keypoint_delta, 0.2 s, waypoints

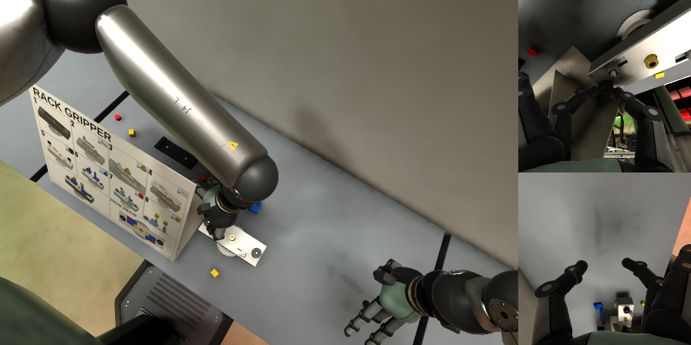R 319 576 -39, 0 100 -1, -52 -1 -85, 52, tips 0 -35 145, 23 103 129, 0 34 147, -23 103 129. L -52 638 118, -32 94 -10, 29 0 -96, 18, tips 0 20 145, 23 -102 129, 0 -16 147, -23 -102 129. Base. Camera 1582, 11 93 36, 99 -11 0

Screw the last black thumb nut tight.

R500500500498500496503500504t500500500i500500500m500500500r500500500 L502501491488499531506499500t500493498i500506505m500507498r500505504 B500500500
